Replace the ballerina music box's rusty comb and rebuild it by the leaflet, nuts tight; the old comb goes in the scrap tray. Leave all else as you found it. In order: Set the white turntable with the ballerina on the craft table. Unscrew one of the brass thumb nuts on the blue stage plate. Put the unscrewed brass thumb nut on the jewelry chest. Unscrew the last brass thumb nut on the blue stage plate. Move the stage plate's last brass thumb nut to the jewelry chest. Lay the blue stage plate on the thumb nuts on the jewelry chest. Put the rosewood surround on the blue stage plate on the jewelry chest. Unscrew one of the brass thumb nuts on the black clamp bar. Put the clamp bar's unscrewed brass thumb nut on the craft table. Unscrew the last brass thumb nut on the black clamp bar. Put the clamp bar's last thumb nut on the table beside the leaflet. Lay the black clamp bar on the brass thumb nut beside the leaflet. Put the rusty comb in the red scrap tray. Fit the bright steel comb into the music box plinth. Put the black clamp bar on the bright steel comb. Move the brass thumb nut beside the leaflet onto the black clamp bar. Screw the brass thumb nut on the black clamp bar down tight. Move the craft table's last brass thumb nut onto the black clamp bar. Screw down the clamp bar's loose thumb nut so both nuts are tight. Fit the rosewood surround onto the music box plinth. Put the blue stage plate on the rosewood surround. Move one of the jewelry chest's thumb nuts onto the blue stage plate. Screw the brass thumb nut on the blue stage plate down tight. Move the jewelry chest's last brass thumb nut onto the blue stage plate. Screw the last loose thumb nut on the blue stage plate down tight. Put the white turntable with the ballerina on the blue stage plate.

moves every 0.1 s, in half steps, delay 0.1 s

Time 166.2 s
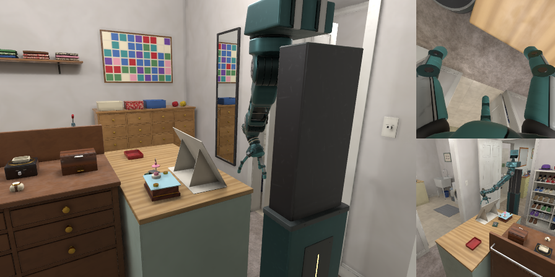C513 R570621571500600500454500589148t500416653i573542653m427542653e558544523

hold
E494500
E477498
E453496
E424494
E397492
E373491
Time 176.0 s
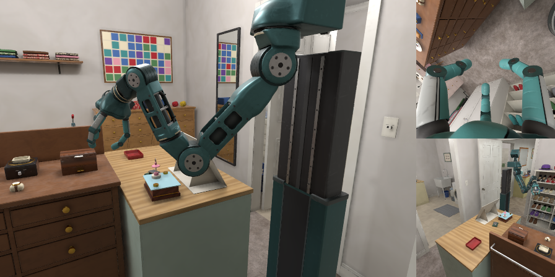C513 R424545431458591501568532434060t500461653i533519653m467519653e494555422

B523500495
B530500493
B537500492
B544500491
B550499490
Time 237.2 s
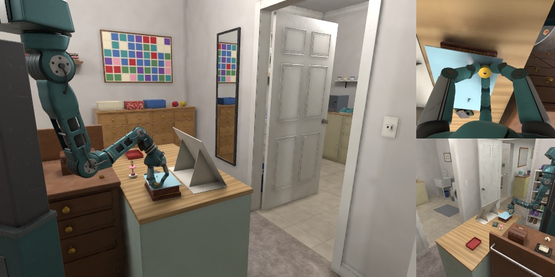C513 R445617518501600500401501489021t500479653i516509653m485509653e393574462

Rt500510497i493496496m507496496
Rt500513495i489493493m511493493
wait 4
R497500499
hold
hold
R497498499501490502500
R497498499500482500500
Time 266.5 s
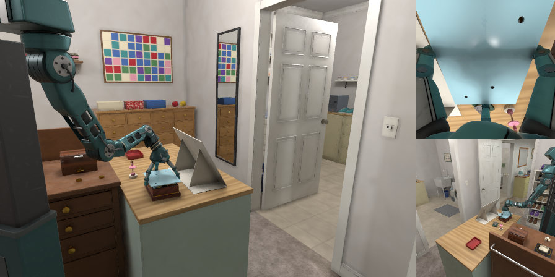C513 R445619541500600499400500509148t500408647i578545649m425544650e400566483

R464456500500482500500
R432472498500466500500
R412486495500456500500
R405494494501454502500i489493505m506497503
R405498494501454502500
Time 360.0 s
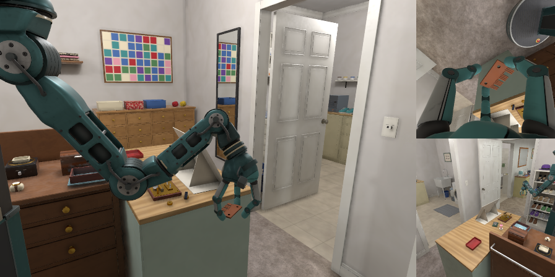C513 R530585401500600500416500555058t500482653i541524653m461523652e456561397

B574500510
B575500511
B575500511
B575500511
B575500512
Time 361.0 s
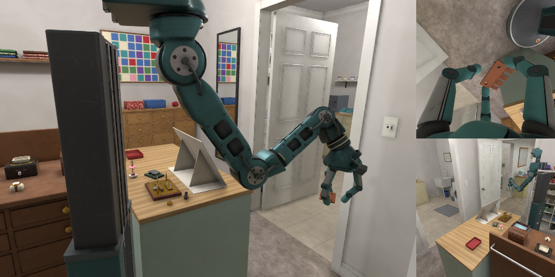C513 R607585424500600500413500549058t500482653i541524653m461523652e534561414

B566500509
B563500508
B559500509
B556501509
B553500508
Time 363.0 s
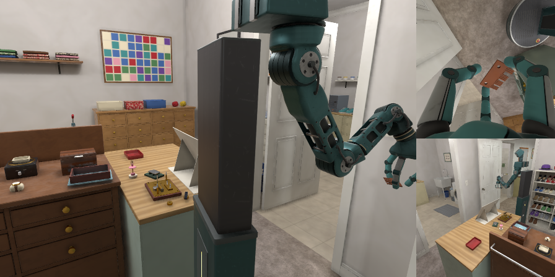C513 R675584453501600500409500540058t500482653i541524653m461523652e607561438

B525501524
B529501528
R501500502 B533501532
B538501537
R501500502 B542502540
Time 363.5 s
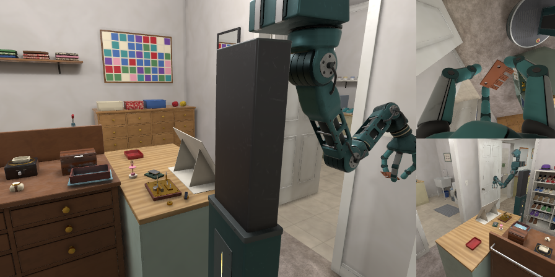C513 R686585471500600500405500531058t500482653i541524653m461523652e618561448

R503502503500498502500 B546502545
B550502548
R500500502500500500500 B554503551
B557503555
B560503557
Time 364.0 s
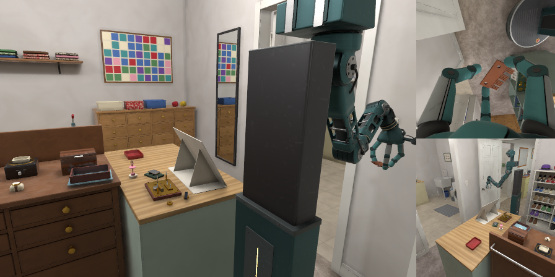C513 R698585506500600501401500512058t500482653i541524653m461523652e635561470

R500500502 B563504560
B565504564
B567504564
R500500504 B569505566
B572505569
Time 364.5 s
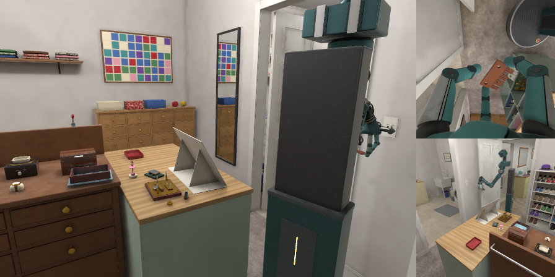C513 R704585553500600500401500489058t500482653i541524653m461523652e651561502

B573505569
B574505570
B575505572
B576505572
B575506573
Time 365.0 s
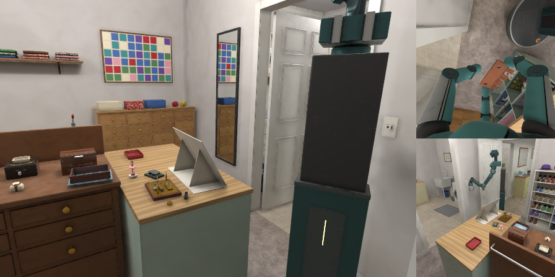C513 R698585607500600500407500463058t500482653i541524653m461523652e660561544

B575506573
B575506570
B574505569
B572505569
B571505568
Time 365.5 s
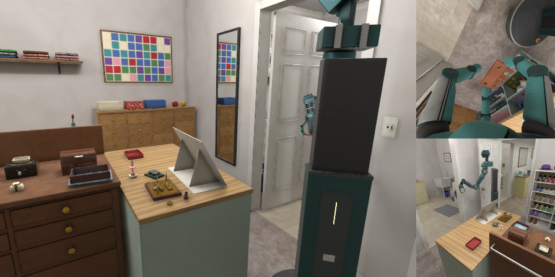C513 R676585659500600500421500439058t500482653i541524653m461523652e657561587

B570505566
B568505564
B565505562
B562504559
B559504554
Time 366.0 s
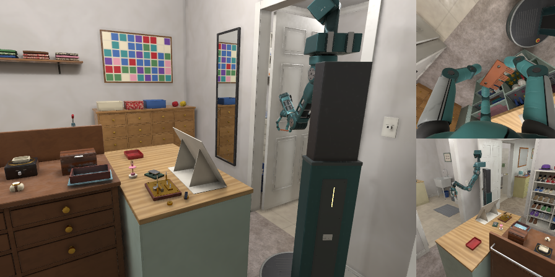C513 R645585699500600500439500421058t500482653i541524653m461523652e644561625

B557504552
B554503548
B550503543
B545502540
R501498497 B541502536
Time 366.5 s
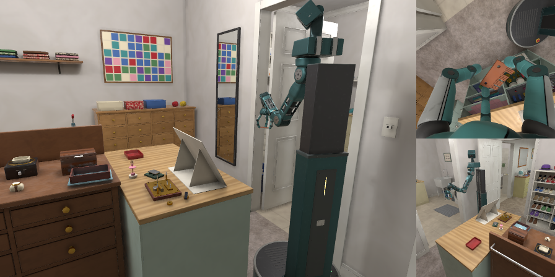C513 R613585724500600500456500410058t500482653i541524653m461523652e627561652

B537502531
B533501527
B529501522
B524501518
R504500499 B519500514
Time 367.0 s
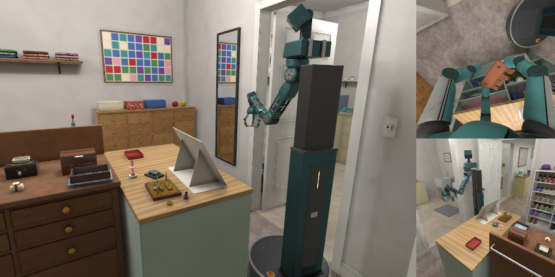C513 R591585736500600500468500405058t500482653i541524653m461523652e613561668

R504498499 B514500510
B510500508
hold
B503500503
B508500506
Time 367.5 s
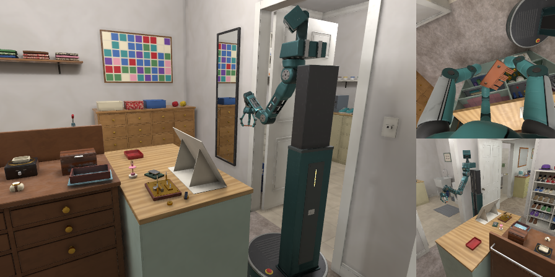C513 R586585740500600500470500405058t500482653i541524653m461523652e608561673

B516500510
B524500512
B532500514
B540501516
B547501520
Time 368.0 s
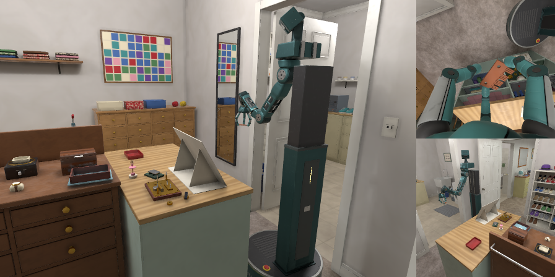C513 R575584748499600500475500403058t500482653i541524653m461523652e602561681

R498500500 B552501522
B557501525
B562501528
B566501531
B569502533
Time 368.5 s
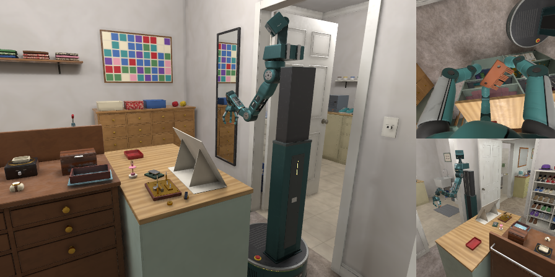C513 R549584768499600500485500401058t500482653i541524653m461523652e583561703

B571502535
B572502535
R498500498 B571502535
B570502535
B568502534
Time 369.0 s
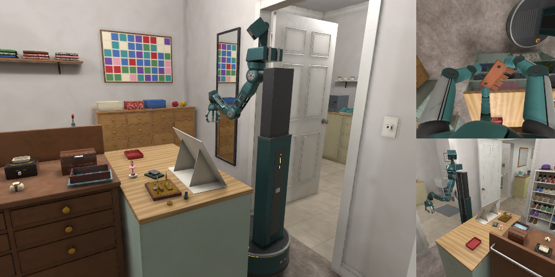C513 R511585789500600500498500400058t500482653i541524653m461523652e554561729

B565502533
B562502531
B558501528
R502498498 B552501525
B545501523
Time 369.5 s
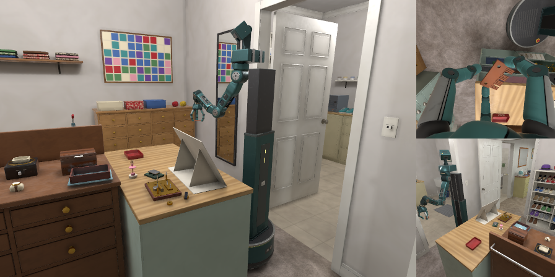C513 R477585804500600500509500400058t500482653i541524653m461523652e526561749

B538501520
B532501515
B524500511
R504498499 B516500507
hold
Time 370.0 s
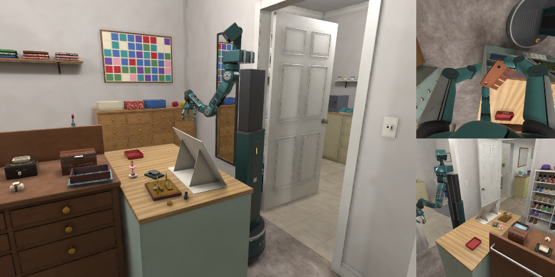C513 R458585810500600500515500401058t500482653i541524653m461523652e508561759

hold
hold
hold
hold
hold
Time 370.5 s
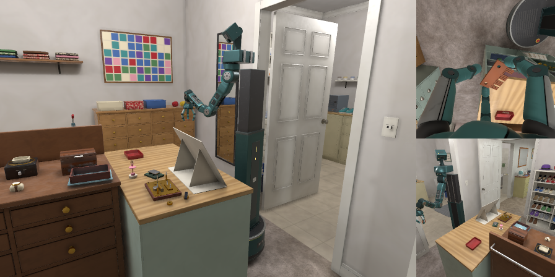C513 R458584810499600500516500401058t500482653i541524653m461523652e507561760

hold
hold
hold
hold
hold
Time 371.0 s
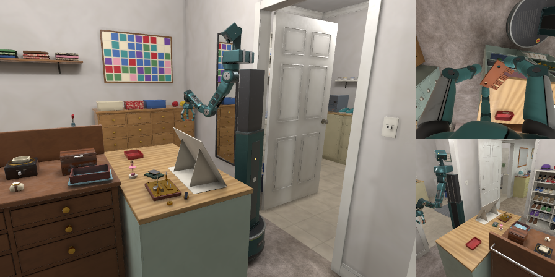C513 R458585810500600500516500401058t500482653i541524653m461523652e507561760

B503500506
B511500519
B520501536
R494502500 B528501550
B534502559
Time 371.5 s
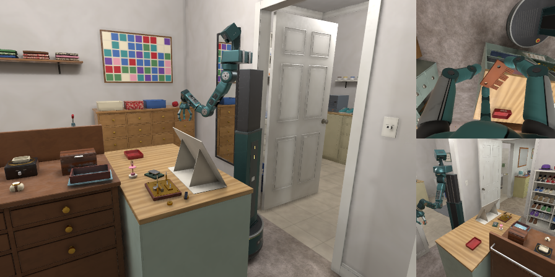C513 R447584805499600500524500403057t500482653i541524653m461523652e502561760

R492504499 B537502565
B537502566
B534502561
B529501553
R505496499 B521501538
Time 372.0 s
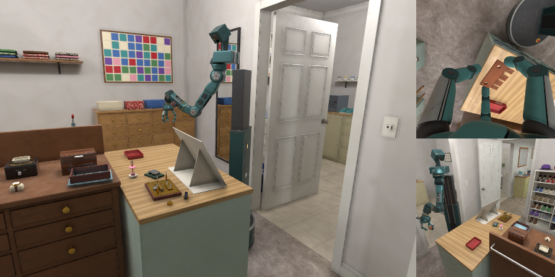C513 R413585786500600500546500411057t500482653i541524653m461523652e478561755

B512500522
R506498502
R508496503
hold
R502498501
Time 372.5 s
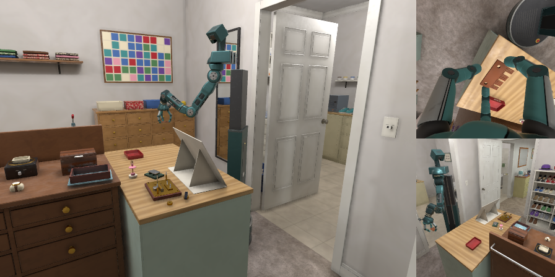C513 R407585781500600500550500414058t500482653i541524653m461523652e471561752

hold
hold
hold
hold
hold
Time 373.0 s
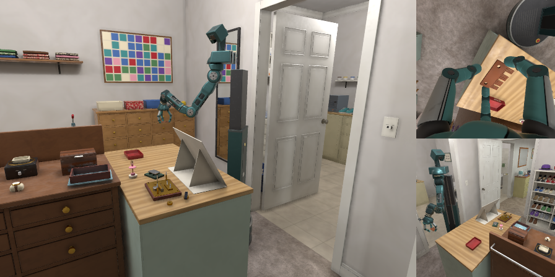C513 R407585781500600500551500414058t500482653i541524653m461523652e471561753

hold
hold
Re494508501
R500498500e489516502
Re486518503
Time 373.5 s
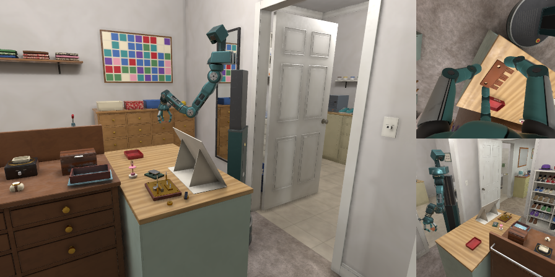C513 R407585781500600500551500414058t500482653i541524653m461523652e471562753

Re485518504
R500498500e482522505
Re479524505
Re479524505
Re479524505
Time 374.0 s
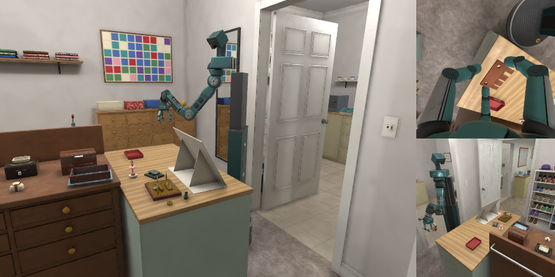C513 R407585781500600500551500414057t500482653i541524653m461523652e467568754

Re479524505
Re478522504
Re479520505
R500500500e479518505
Re482516505
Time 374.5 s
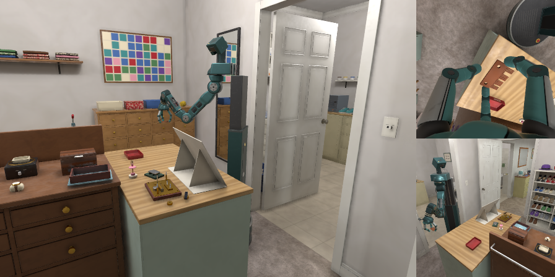C513 R407585781500600500551500414057t500482653i541524653m461523652e461574755

Re485512504
R500500500e489510502
Re493506503
hold
hold
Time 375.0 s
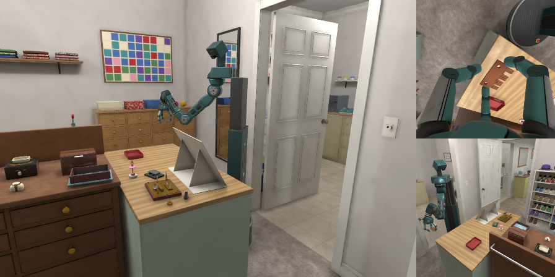C513 R407585781500600500551500414057t500482653i541524653m461523652e458577756

hold
R472506484503486499500
R442512464507472500500
R421518442509462501500
R412522426508458503500
R411524414507454504500
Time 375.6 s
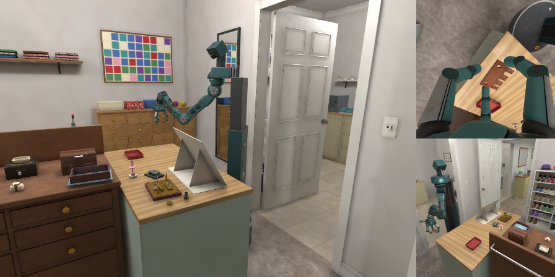C513 R397587774500600504565503424057t500482653i541524653m461523652e455575751

R417524405506454506500
R425524401504456508500
R432526396503458507500
R438526391500460507500
R445526385500460507500
